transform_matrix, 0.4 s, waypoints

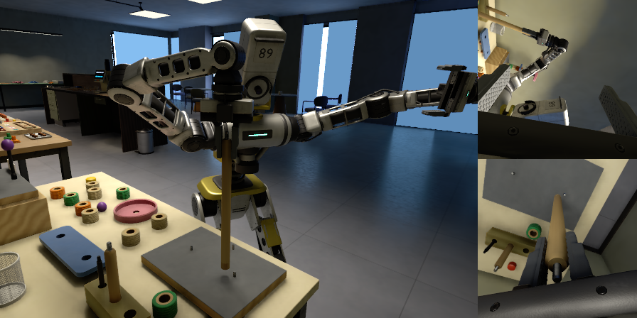R 401 -238 359, 0 0 -100, 53 85 0, 22. L 479 343 499, -1 -100 2, 14 2 99, 110. Base. Camera 997 -486 533, -87 41 -28, 42 91 2
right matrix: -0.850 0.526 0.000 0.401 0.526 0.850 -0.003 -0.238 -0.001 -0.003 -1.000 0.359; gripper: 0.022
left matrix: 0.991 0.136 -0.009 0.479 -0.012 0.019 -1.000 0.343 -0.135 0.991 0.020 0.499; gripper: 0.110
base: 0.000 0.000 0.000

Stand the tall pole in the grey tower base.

right matrix: -0.848 0.529 -0.001 0.404 0.529 0.848 -0.002 -0.233 0.000 -0.003 -1.000 0.359; gripper: 0.000
left matrix: 0.991 0.136 -0.009 0.479 -0.012 0.018 -1.000 0.343 -0.136 0.990 0.020 0.499
